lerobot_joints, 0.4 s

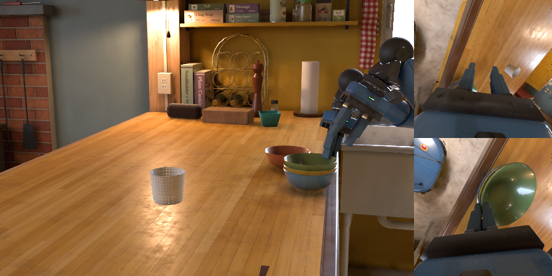R joints -36 10 110 3 -100 82, 454 66 1022, 24 24 -94, 67 66 34, 8. L joints 19 -2 145 1 -111 -89, 425 327 1132, 50 15 -85, 81 28 52, 36. Torso joints 794. Camera 443 1503 1368, 25 -95 -21, -97 -25 -1
{"right_j1.pos": -35.5, "right_j2.pos": 10.0, "right_j3.pos": 109.6, "right_j4.pos": 3.3, "right_j5.pos": -100.2, "right_j6.pos": 81.8, "right_grip.pos": 8, "left_j1.pos": 18.7, "left_j2.pos": -2.3, "left_j3.pos": 144.6, "left_j4.pos": 1.4, "left_j5.pos": -110.9, "left_j6.pos": -89.1, "left_grip.pos": 38, "t1.pos": 794.1}

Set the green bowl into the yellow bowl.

{"right_j1.pos": -33.9, "right_j2.pos": 10.2, "right_j3.pos": 109.0, "right_j4.pos": 5.3, "right_j5.pos": -100.2, "right_j6.pos": 76.4, "right_grip.pos": 0, "left_j1.pos": 18.7, "left_j2.pos": -2.3, "left_j3.pos": 144.6, "left_j4.pos": 1.3, "left_j5.pos": -110.9, "left_j6.pos": -89.0, "left_grip.pos": 38, "t1.pos": 794.1}
